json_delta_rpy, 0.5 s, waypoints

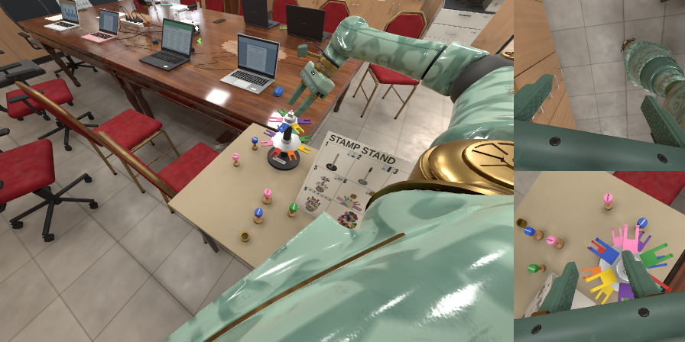R 454 -456 1080, 23 46 -86, 91 -42 2, 55. L 170 502 1313, 0 0 -100, 0 -100 0, 110. Base. Head -37 53. Camera 107 -44 1424, 49 -36 -79, -60 -80 0

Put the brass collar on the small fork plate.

{"right": {"position": {"x": -76.5, "y": 158.4, "z": -103.6}, "rotation": {"roll": -9.3, "pitch": 1.9, "yaw": 31.4}}, "left": {"position": {"x": 0.2, "y": 0.0, "z": 0.0}}}
